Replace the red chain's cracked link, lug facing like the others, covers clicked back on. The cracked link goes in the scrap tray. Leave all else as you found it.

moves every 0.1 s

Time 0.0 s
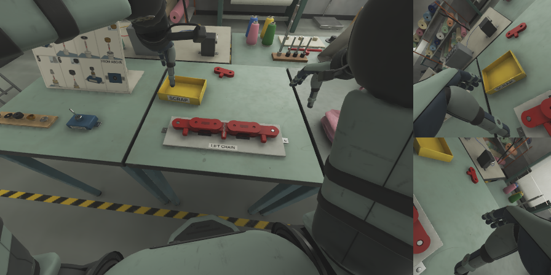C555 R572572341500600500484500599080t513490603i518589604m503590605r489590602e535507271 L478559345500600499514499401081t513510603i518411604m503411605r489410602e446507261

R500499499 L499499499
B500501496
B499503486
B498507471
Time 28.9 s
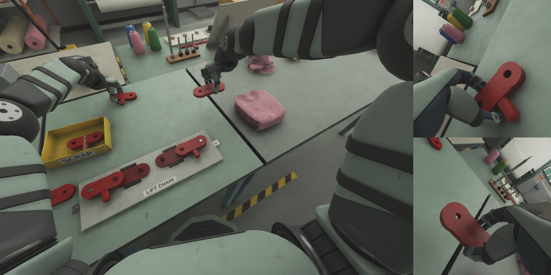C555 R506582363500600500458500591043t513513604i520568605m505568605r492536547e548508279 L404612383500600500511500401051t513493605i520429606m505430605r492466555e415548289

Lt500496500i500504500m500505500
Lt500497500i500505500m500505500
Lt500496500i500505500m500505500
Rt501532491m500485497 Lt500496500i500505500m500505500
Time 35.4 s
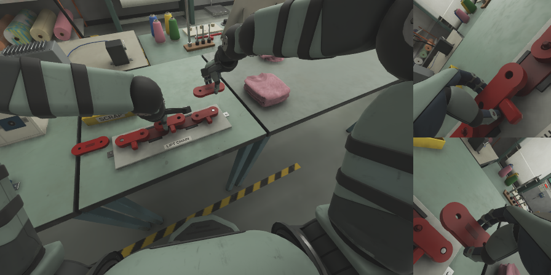C555 R506582363500600500458500591043t513513604i520568605m505568606r492536547e547508280 L464603337502600501538501408037t512487604i520438605m505438605r492464547e431519276

hold
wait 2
L500500499500499500500
L500502499
L500503498500499500500
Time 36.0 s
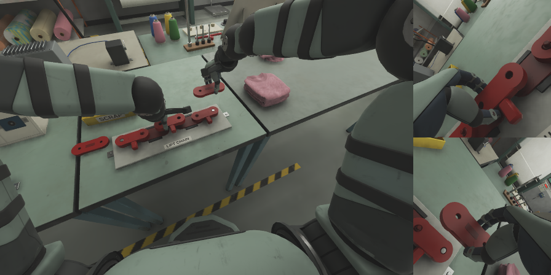C555 R506582363500600500458500591043t513513604i520568605m505568606r492536547e547508280 L464604337502600501539501408037t512487604i520438605m505438605r492464547e431519276

L500504498500499500500
L500504499
L500504499
L500504499
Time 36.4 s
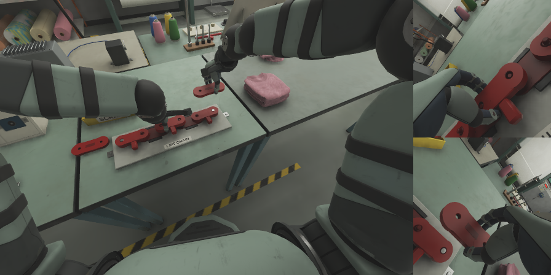C555 R506582363500600500458500591043t513513604i520568605m505568606r492536547e547508280 L464606337502600501540500408037t512487604i520438605m505438605r492464547e432520277

L500505499
L500504499
L500504499
L500503499
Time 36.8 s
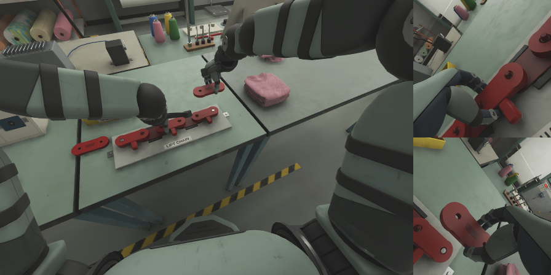C555 R506582363500600500458500591043t513513604i520568605m505568606r492536547e547508280 L464608337502600501540500408037t512487604i520438605m505438605r492464547e432521278

hold
Lt504468490
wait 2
L501501499t502483497i499508499m500508498
L501502499t499500500i500501500m500501500
L500502499i500499500m500499500
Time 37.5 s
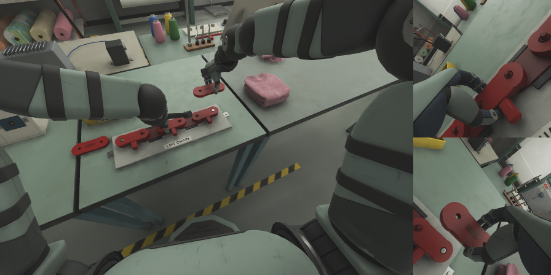C555 R506582363500600500458500591043t513513604i520568605m505568606r492536547e547509280 L464608337502600501540501408039t512489604i520437605m506437605r492464547e432521279

L500502499t500501500
Li500499500m500499500
Lt500501500i500499500m500499500
Lt500504500i500495500m500495500
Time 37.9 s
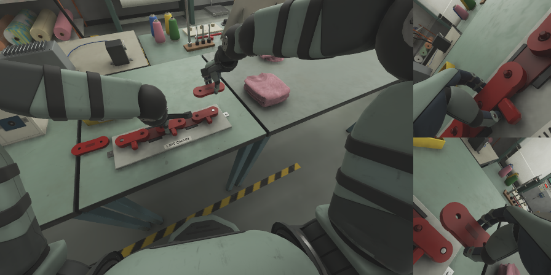C555 R506582363500600500458500591043t513513604i520568605m505568606r492536547e547509280 L464608337502600501540500408042t512490604i520435605m506436605r492464547e432522279

L500497499t500507500i500492500m500491500r500501504
L500484499t501508500i500489500m500489500
L498471498t501508500i500489500m500489500r500501504
L485470494t500508500i500489500m500490500r500501505
